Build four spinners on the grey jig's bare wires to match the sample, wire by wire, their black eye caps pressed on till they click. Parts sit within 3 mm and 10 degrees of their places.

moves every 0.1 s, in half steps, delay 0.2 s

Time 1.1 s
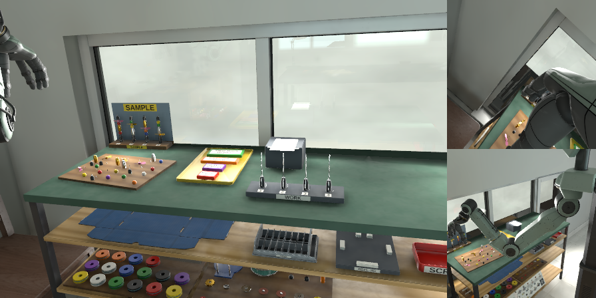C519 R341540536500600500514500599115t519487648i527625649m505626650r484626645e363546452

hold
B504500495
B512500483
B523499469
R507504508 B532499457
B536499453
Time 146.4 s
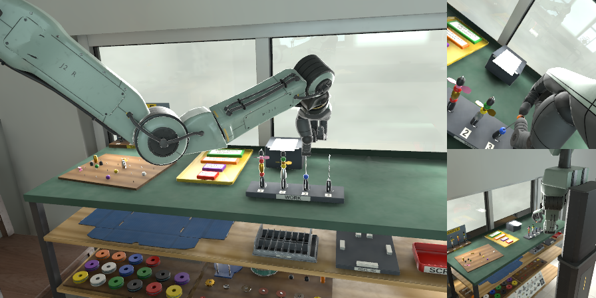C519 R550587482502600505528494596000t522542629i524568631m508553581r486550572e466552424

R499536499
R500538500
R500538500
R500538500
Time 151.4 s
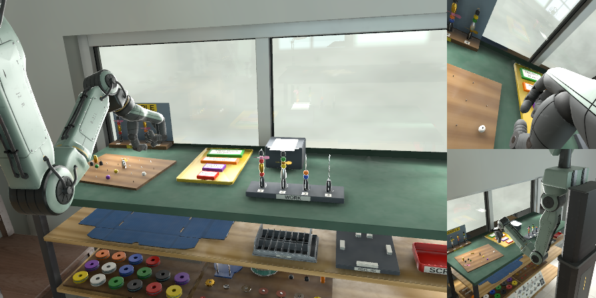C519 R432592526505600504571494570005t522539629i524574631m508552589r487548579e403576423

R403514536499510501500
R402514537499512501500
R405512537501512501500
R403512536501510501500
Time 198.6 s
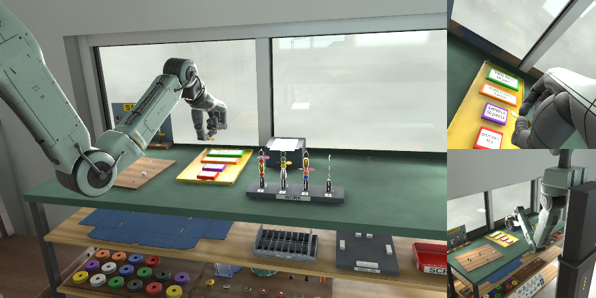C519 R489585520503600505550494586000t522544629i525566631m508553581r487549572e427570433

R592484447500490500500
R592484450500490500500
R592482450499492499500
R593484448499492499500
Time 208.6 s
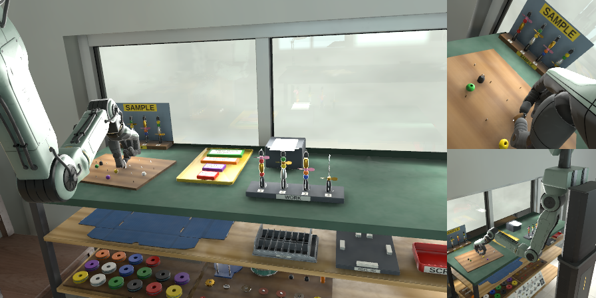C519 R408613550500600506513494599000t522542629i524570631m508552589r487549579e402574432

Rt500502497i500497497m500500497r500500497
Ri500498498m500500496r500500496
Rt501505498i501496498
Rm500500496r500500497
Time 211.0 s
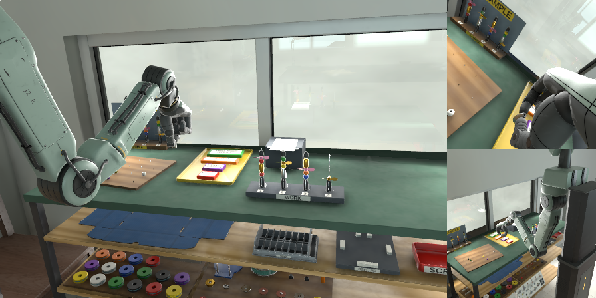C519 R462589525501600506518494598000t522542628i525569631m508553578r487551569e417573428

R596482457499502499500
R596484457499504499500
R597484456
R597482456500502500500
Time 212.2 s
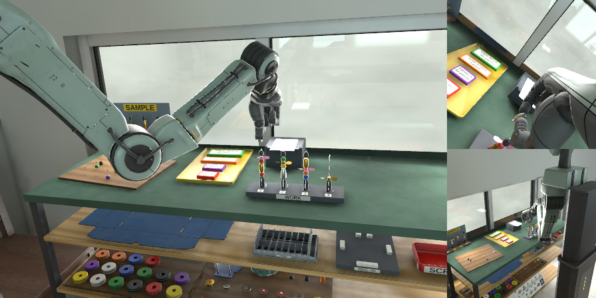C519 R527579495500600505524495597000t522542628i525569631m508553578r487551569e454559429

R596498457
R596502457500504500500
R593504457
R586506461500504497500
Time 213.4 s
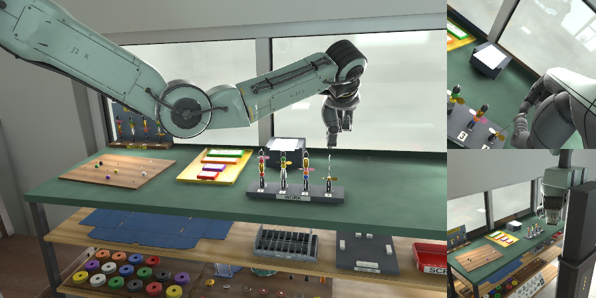C519 R565580478501600505528495596000t522542628i525569631m508553578r487551569e478539424

R499522499
R499520499
R500514500
R500512500
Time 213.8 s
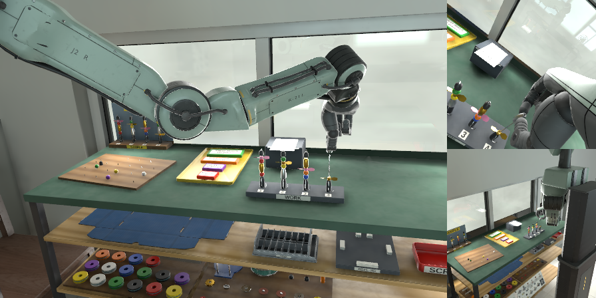C519 R565584478501600505528495596000t522542628i525569631m508553578r487551569e478540424

R500514500
R500524500
R497534500
R497540500
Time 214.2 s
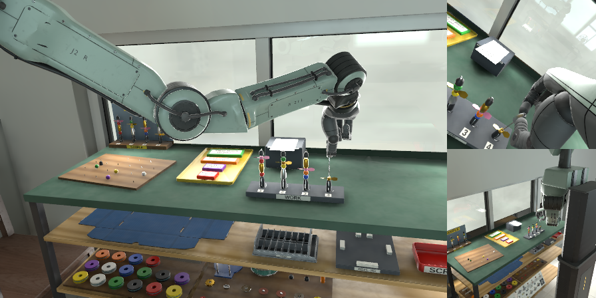C519 R565588478501600505528495596000t522542628i525569631m508553578r487551569e478540424

R500540500
R500542500
R500538500
R499524499
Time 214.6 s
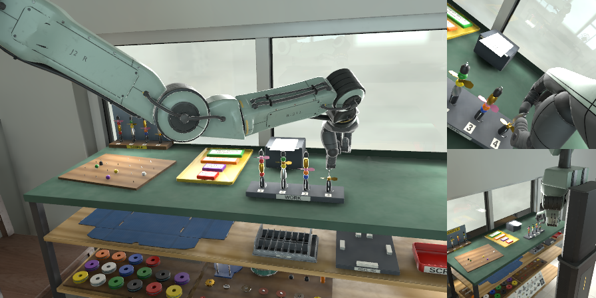C519 R565598478501600505528495596000t522542628i525569631m508553578r487551569e477540424

R500510500t501503499i501497498
Rt500501500i500499500
Rt500499500i500501500
hold
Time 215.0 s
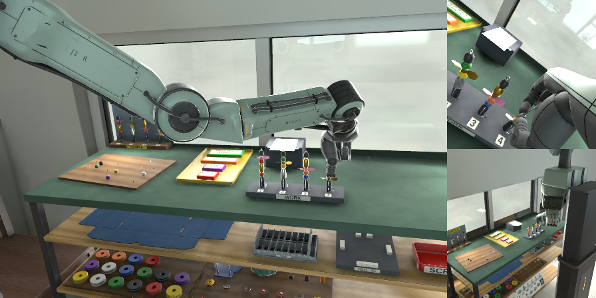C519 R565600478501600505528495596000t523542629i525569631m508553578r487551569e477540424

Rt500499500i500501500
Rt500499500i500501500
Rt500497500i499503500
Rm500500501r500500501
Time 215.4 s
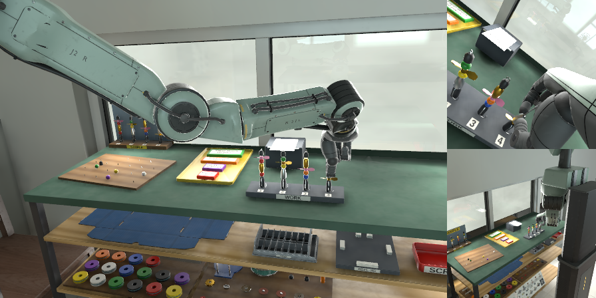C519 R565600478501600505528495596002t522541629i525570631m508553578r487551569e477540424

Rt500499500i499503500m500499506r500499505
Rm500500507r500499506
Rm500500507r500499507
Rm500500503r500499506
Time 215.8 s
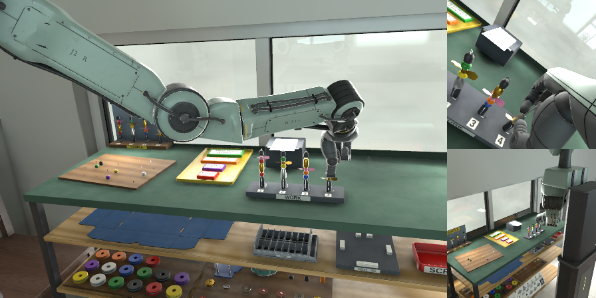C519 R565600478501600505528495596005t522539629i524574631m508552583r487550573e477540424

Rm500500503
Rm500500503
hold
R500496500m500500502
R499480499
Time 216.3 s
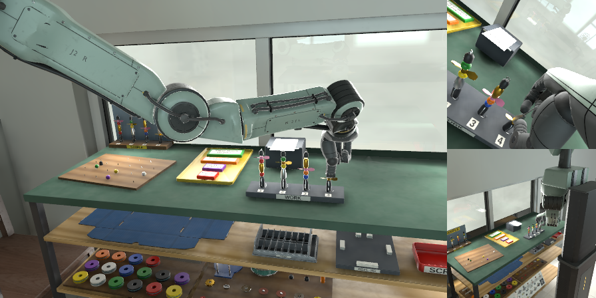C519 R565600478501600505528495596005t522539629i524574631m508552588r487549579e477540424

R499462499
R499440501
R494426503
R478436509500502500500
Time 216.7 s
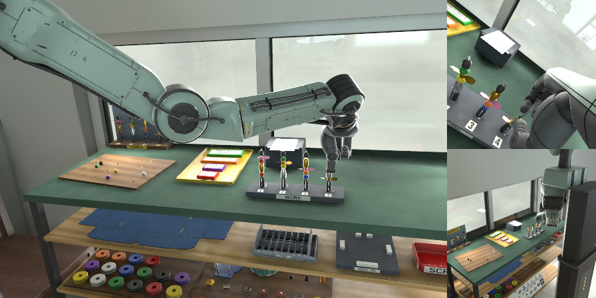C519 R565594478502600505528495596005t522539629i524574631m508552589r487549579e477541423

R457456517499506501500
R436476528500508503500
R422490533501510501500
R410498538500512500500
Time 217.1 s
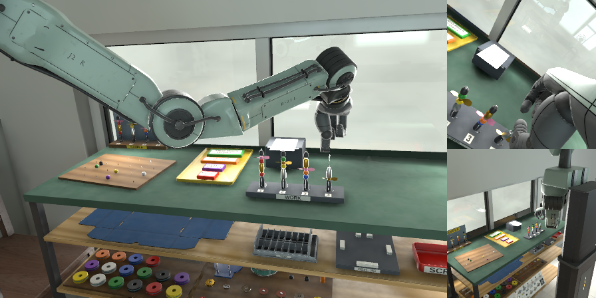C519 R558581480502600505531495595005t522539629i524574631m508552589r487549579e470547425

R406500539499514501500
R402502540500514503500
R400502541500514503500
R400502541499514501500
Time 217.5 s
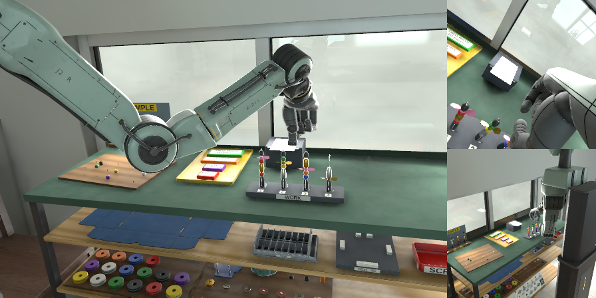C519 R538581489503600505541494591005t522539629i524574631m508552589r487549579e453560427

R400502541499512501500
R400502541501512501500
R400502541501514501500
R400506541499514501500
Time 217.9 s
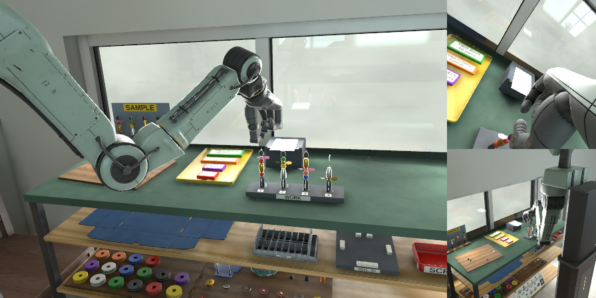C519 R516581498503600505550494586005t522539629i524574631m508552589r487549579e437568428

R403510541499514501500
R403512541501514501500
R402514540501512501500
R402516540500512500500
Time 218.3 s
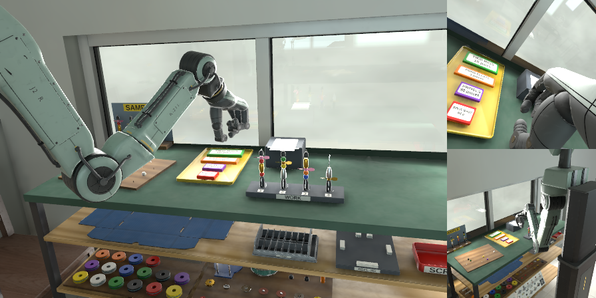C519 R494582507504600504560494580005t522539629i524574631m508552589r487549579e423573427

R404516540500514500500
R403518541499514501500
R403518541499514501500
R403518539501514501500
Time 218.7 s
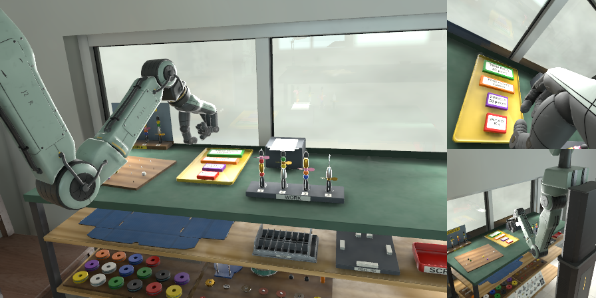C519 R472586516504600504568494573005t522539629i524574631m508552589r487549579e413575426

R403516539501512501500
R402516540499512501500
R403516541499514501500
R403516541501514501500
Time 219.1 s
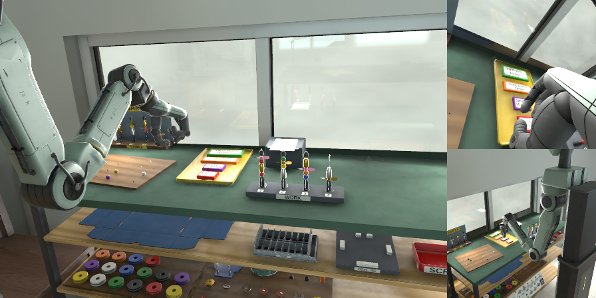C519 R450590525505600504576494565005t522539629i524574631m508552589r487549579e406575428

R403518541501512501500
R404518540499512501500
R404516540499514501500
R403516539501514501500
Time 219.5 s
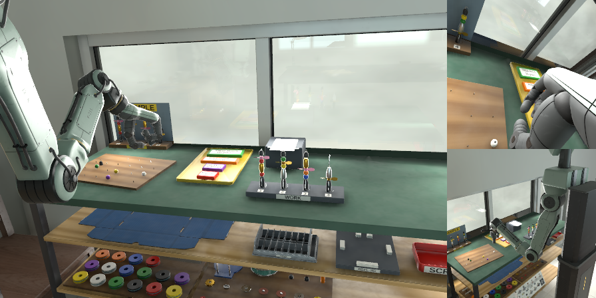C519 R428594534505600503582494556005t522539629i524574631m508552589r487549579e400573435

R403516539501514501500
R402516540499514501500
R403516541499512501500
R407518540501512501500
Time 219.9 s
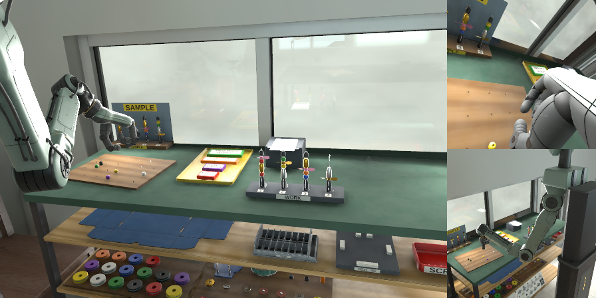C519 R406597543505600503588494546005t522539629i524574631m508552589r487549579e392569445

R412522536501512501500
R432526526
R462532515499502501500
R487524506
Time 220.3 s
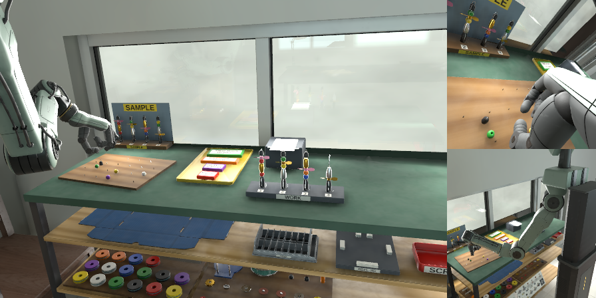C519 R386602552506600502592494538005t522539629i524574631m508552589r487549579e383562455

R499510501
hold
hold
R500502500
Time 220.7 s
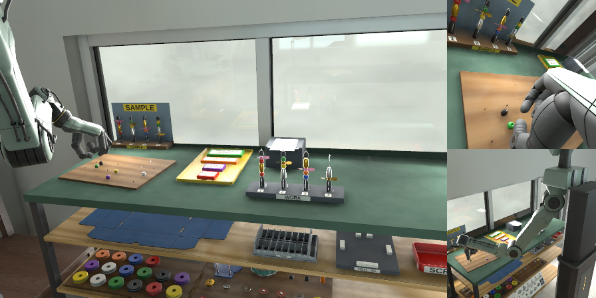C519 R382606553505600502593494537005t522539629i524574631m508552589r487549579e382562456

R500520500501500501500
R500538500
R501538499
R500526500
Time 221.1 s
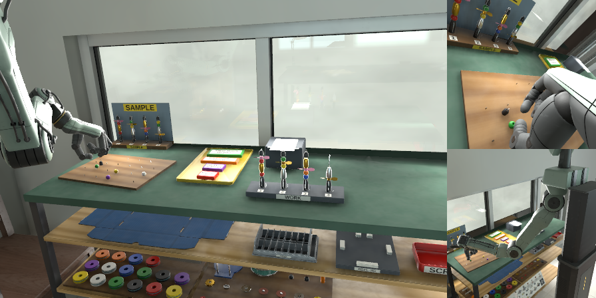C519 R382611553505600502593495537005t522539629i524574631m508552589r487549579e382562456

R500514500
R500508500
hold
hold
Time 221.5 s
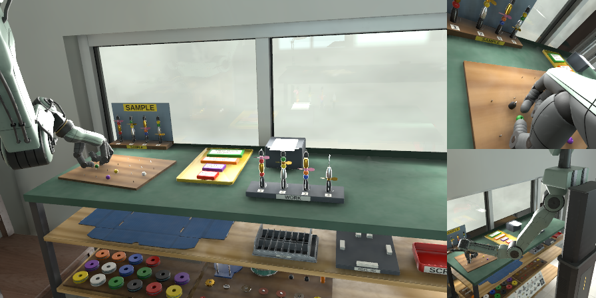C519 R382615553505600502593495537005t522539629i524574631m508552589r487549579e382562455

Rt500501500i501498500
Rt500504500i501494500
Rt500504500
Rt500504500i500494500
Rt500503500i501494500
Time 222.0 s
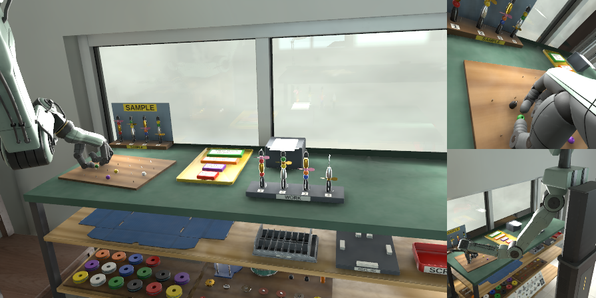C519 R382615553505600502593495537001t522541629i524571631m508552589r487549579e382562455

Rt500500499i500498498
Rt500501498i500497497m500500497r500500497
Rm500500496
Rt501504498i501496499r500500496
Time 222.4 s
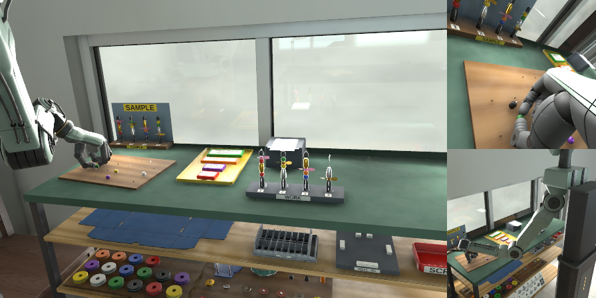C519 R382615553505600502593495537000t522541629i525568631m508552589r487549579e382562455

Rm500500496r500500497
Rm500500496r500500497
R500496500t500504499m500500496r500501497
R500480500
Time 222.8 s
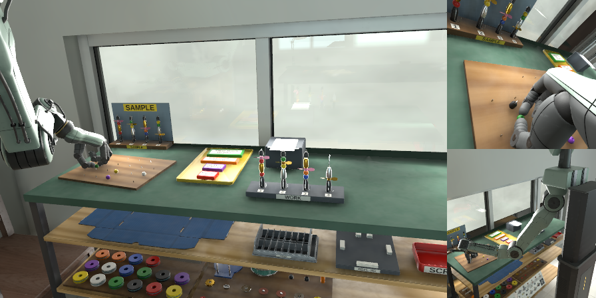C519 R382615553505600502593495537000t522541628i525567631m508553583r487549574e382562455

R503462500
R510446496500498500500
R525440489500496500500
R555448477500492500500
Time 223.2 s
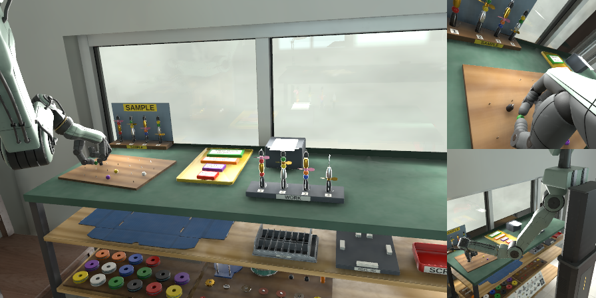C519 R383609553505600502592495538000t522541629i525567631m508552581r487550572e383563455

R581462468500488500500
R596474460500486500500
R600482459500486500500
R600486459499486499500
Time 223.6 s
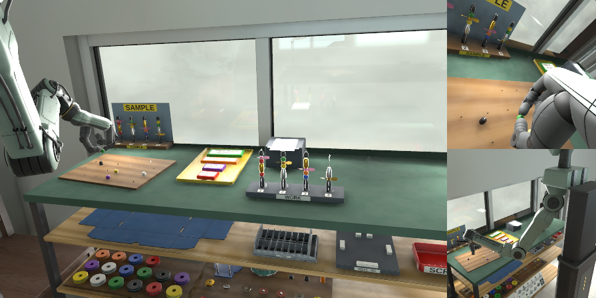C519 R399598546504600503589495546000t522541629i525567631m508552581r487550572e391568447

R597486459499486499500
R597486459500486500500
R598486460501486499500
R598486460500486497500
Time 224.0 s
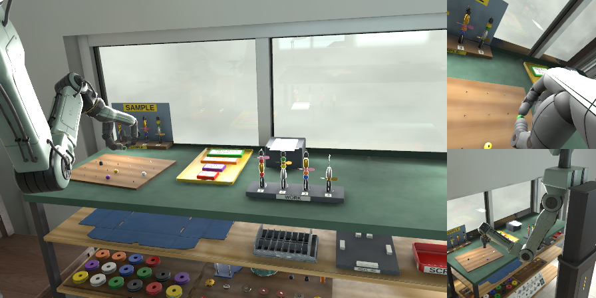C519 R419595538503600503584496554000t522541629i525567631m508552581r487550572e400573436

R598486460499486499500
R598486460500486500500
R597484459501486499500
R597484459500486497500
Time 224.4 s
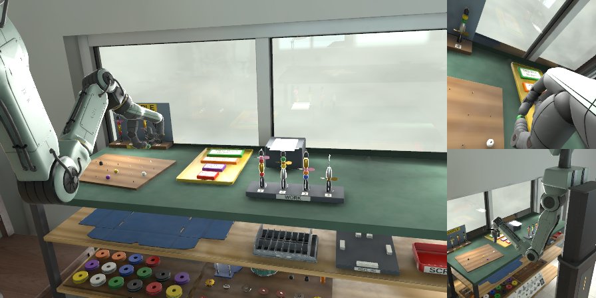C519 R444591528503600504576496565000t522541629i525567631m508552581r487550572e406575428

R598484460500488497500
R597486461500488500500
R597486461500486500500
R598484460500486497500
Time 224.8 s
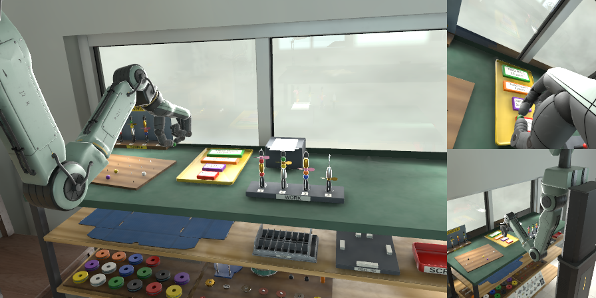C519 R463588520503600504570495572000t522541629i525567631m508552581r487550572e412575426

R597484459500488497500
R597486459500488500500
R598484460500486500500
R598484460499486499500
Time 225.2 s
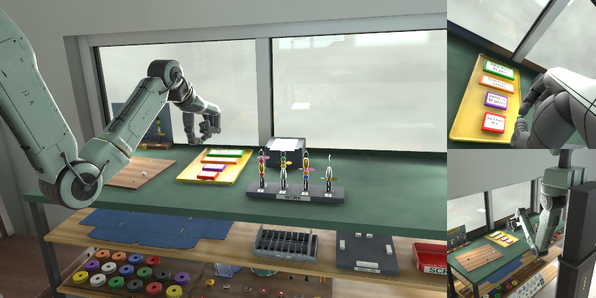C519 R488584510502600505560495580000t522541629i525567631m508552581r487550572e421573427

R598484460499486499500
R598486460500486500500
R598486460501486499500
R597486459500486497500
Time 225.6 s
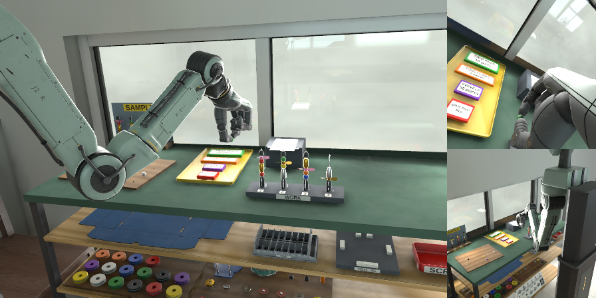C519 R507581502502600504552495586000t522541629i525567631m508552581r487550572e436568428

R597490459499488499500t502504498i500497498m500501499r500501499
R598496460500488500500
R598500460500486500500
R598502460500486500500
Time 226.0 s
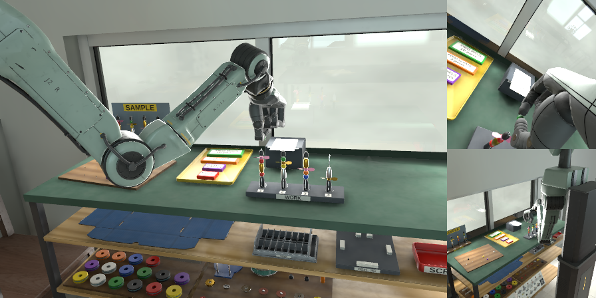C519 R529579493501600505542495591000t523541629i525567631m508553580r487550572e453560428

R597504459501486499500
R590506462500488497500
R580506466500490497500
R564508475
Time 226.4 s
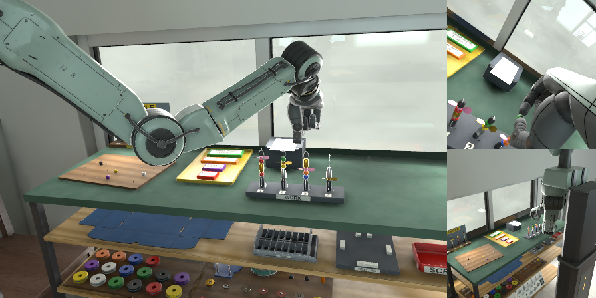C519 R551580483500600505531495595000t523541629i524567631m508553580r487551571e470548425

R546510483
R526506490499500499500
hold
R499500501
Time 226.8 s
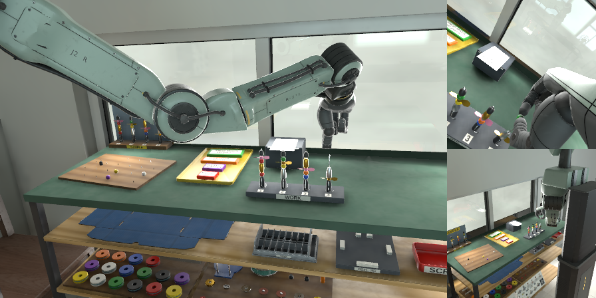C519 R564582478500600505528495596000t523541629i524567631m508553580r487551571e478539424

hold
hold
hold
R500512500
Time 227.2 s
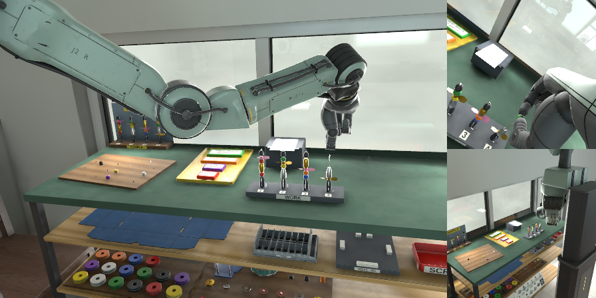C519 R564582478501600505527495596000t523541629i524567631m508553580r487551571e478539424

R501522501
R501522501
R500514500501500499500
R499512499
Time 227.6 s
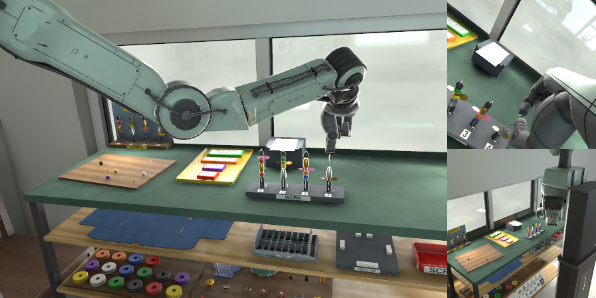C519 R565585478501600505527495596000t523541629i524567631m508553580r487551571e478539424

R500512500t499504498
R500518500
R500526500
R500530500
